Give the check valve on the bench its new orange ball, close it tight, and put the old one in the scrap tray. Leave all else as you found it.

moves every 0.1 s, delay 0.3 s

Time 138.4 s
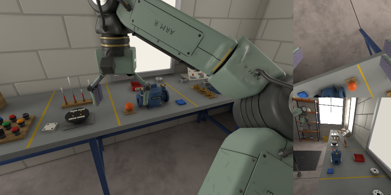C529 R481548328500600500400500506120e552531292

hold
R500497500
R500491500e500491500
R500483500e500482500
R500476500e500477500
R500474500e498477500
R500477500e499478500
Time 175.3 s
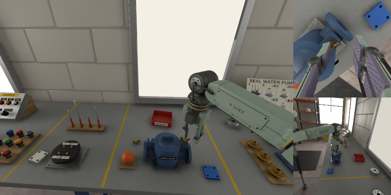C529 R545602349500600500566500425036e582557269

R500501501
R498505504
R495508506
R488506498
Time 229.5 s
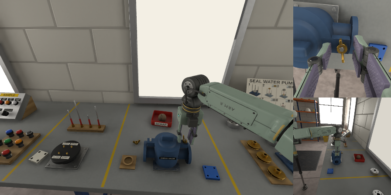C529 R540607352500600500600500503036e579552271

hold
R500500500
hold
hold
hold
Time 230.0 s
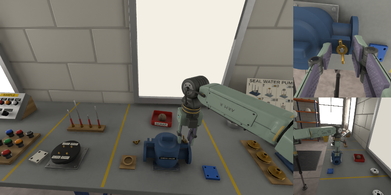C529 R540608352500600500600500503032e579552270

hold
hold
hold
hold
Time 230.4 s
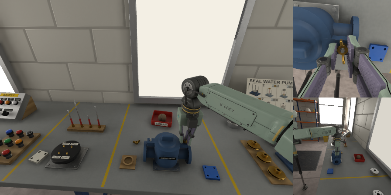C529 R540608352500600500600500503016e579552271

R501500500500522500500e501504501
R501500500500544500500e501504501
R501499500500553500500e499498500
R501499500500553500500e500501501
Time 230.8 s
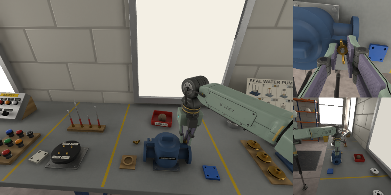C529 R540608352500600500600500503015e579552271

R501499500499555500500e500500500
R501499500499556500500e500500501
R501499499499555499500e500499500
R500499499500552499500
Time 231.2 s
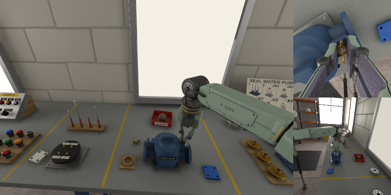C529 R540608352499600500579501439015e580553271

R500499499499543500500e500502501
R500499499499534500500e502508502
R500499500500530500500
R500499500500527500500
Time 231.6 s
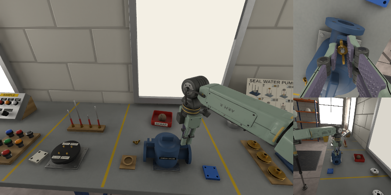C529 R540608352500600501511501401015e579552270

R500499500500518500500
R500499500499508500500
hold
hold
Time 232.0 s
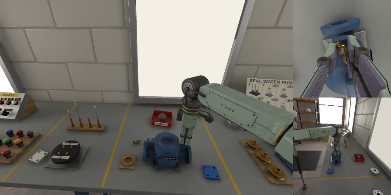C529 R540607352500600501467501405015e579552270

R500499500499502500518
hold
hold
hold
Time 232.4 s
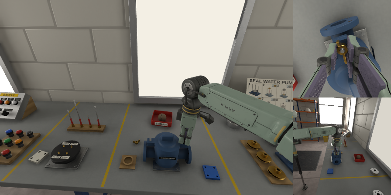C529 R540607352500600501462501407015e579552270

R500501500
hold
R500493500
R500481500
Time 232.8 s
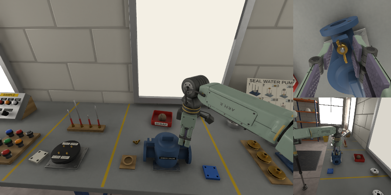C529 R540607352500600500461500408033e579551270

R497471501500489500500
R492467503500470500503
R483473508500456500500
R472486513500450500500
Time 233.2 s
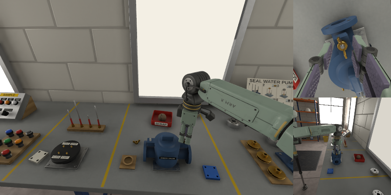C529 R540602352500600500462500407033e578550270

R464496516500448500500e490513534
R464501516500450500500e488514535
R463501517500449500500e485514535
R463500517501449500500
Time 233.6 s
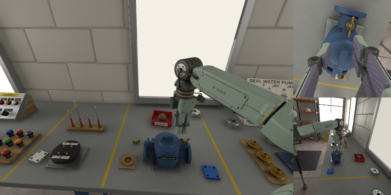C529 R531593356500600500525500403036e575549277

R462500517501449500500
R463500517500450500500
R464500516500451500500e476498526
R463500516500449500500e474493523
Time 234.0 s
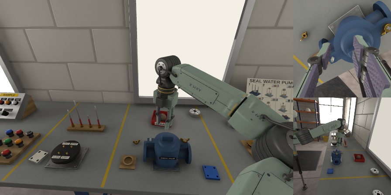C529 R515593363500600500585500447036e569555292

R464502516501450501500
R463505517501449501500
R468514515501450500500e478509521
R474524512501450500500e484506514
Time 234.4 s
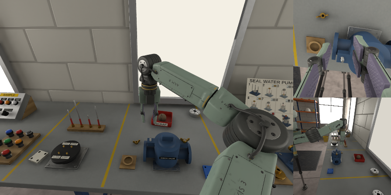C529 R500593370500600499598500518037e559555304

R483532507500449501500e493514510
R492537504500450501500e500521507
R497541502501449501500e506528504
R500540500501450500500
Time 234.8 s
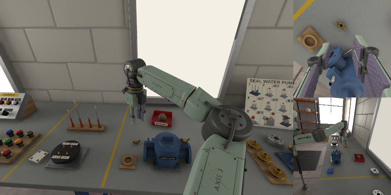C529 R487600376500600500560500580036e549558313

R500537499501459500500
R500533500500475500500
R500523500500490500500
R500511500500497500500
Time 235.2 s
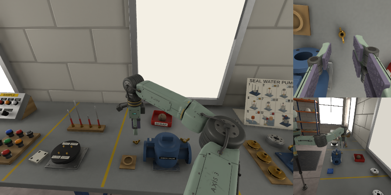C529 R485617377500600500490500600036e550569316

R500502500
hold
hold
R500513500500500500491
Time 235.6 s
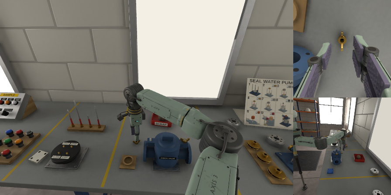C529 R485625377500600500475500597036e551574316

R500525500
R501528500
R501522500
R500512500
hold
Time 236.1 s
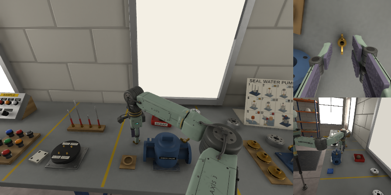C529 R485631377500600500475500597030e551577316

R500500500
hold
R500500500500500500487
hold
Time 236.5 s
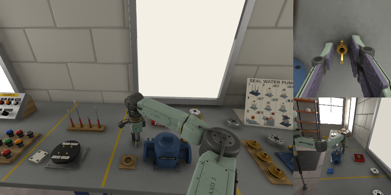C529 R485637377500600500475500597027e552580316

hold
hold
R500497500
R500486500
R500473500
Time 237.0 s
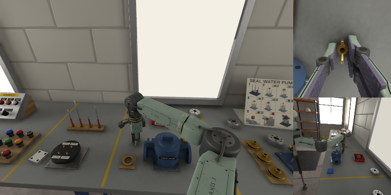C529 R485637377500600500475500597016e552580316

R500460500
R500451500500497500500
R501448499500488500500
R502449497500479500500e496471496
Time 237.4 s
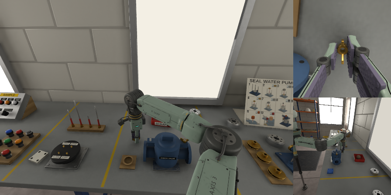C529 R485631377500600500475500597016e551577316

R508454489500475500500e504469489
R516462479500474500500e515477482
R526476469500474500500e526487475
R530490464499474500500e532488467
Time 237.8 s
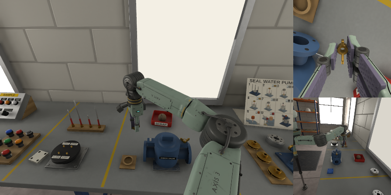C529 R486612377500600500464500593016e550566315

R529499464499476500500e531493467
R525502468499480500500
R518509478499486500500
R509514488499493500500
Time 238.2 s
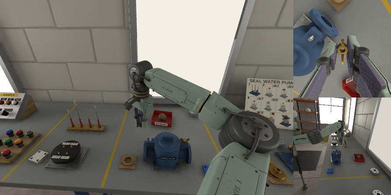C529 R495598364500600501428499570016e560558304

R503511495499497500500
hold
hold
hold
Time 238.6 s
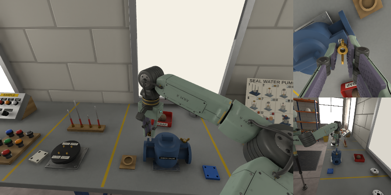C529 R503601355500600500415500552016e568560295

R501502500500500500492
R501504500500500500492
R501506500500500500492
R500507500
R500508500
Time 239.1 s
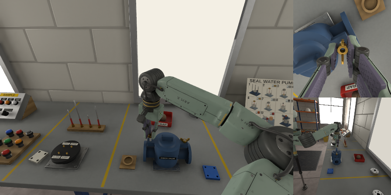C529 R503603354500600500414500551016e569561295

R500508500
hold
R500501500
hold
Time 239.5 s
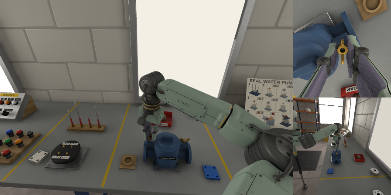C529 R504605354500600500414500551015e569562295

hold
R500501500500522500500
R500501500500544500500
R500501500500553500500
R500501500500553500500
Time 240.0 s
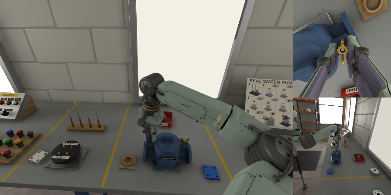C529 R503606354500600500416500554015e570563295

R500501500500554500500
R500501501500550500522
R500501501500532500500
R500500500500512500500
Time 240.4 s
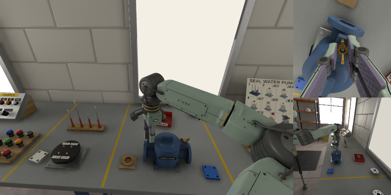C529 R503606354499600500477500597015e569557293

R500500500
hold
hold
R500499500
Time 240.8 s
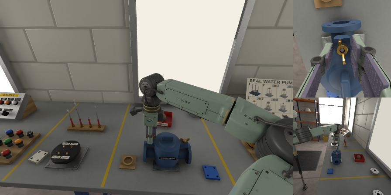C529 R503607354499600500515500599034e568553291

R498494502
R496490507
R491492518
R491497527
R500500524
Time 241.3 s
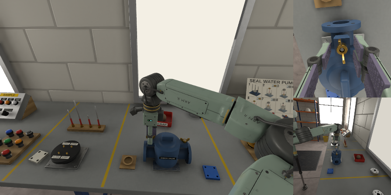C529 R503606354499600500515500599037e568552292

R511500515
R509498502
R503493491
R506493485
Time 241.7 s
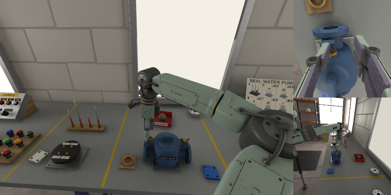C529 R501603363499600499515501599038e563552298

R513498484
R511504485
R502508488
R488506495
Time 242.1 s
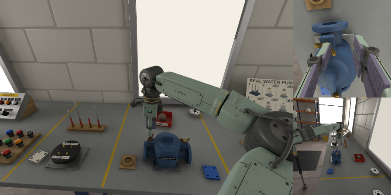C529 R504602361499600500515500599037e565551295

R480503504
R482501515
R490500523
R504501521
